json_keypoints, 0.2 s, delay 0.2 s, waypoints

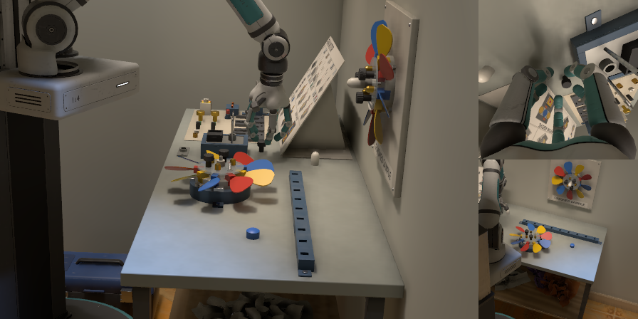R 430 409 62, -12 15 -98, -61 77 19, 49, tips 0 -26 150, 28 -9 148, 21 29 147, -21 29 146, -28 -9 148. Camera 1183 -1358 614, -40 86 -31, 90 43 3
{"arm": {"points": [444.1, 391.3, 180.3, 451.1, 382.3, 55.9, 409.0, 435.9, 69.0], "thumb": [0.0, -26.1, 149.9], "index": [28.1, -9.1, 148.2], "middle": [21.3, 29.1, 146.9], "ring": [-20.8, 29.2, 146.2], "little": [-28.3, -8.9, 148.2]}}

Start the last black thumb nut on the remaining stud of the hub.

{"arm": {"points": [443.7, 391.2, 180.4, 448.7, 384.8, 56.6, 411.3, 433.4, 68.4], "thumb": [0.0, -14.1, 146.9], "index": [24.0, -8.1, 149.2], "middle": [21.2, 29.0, 146.9], "ring": [-21.0, 29.3, 146.1], "little": [-24.3, -7.9, 149.2]}}
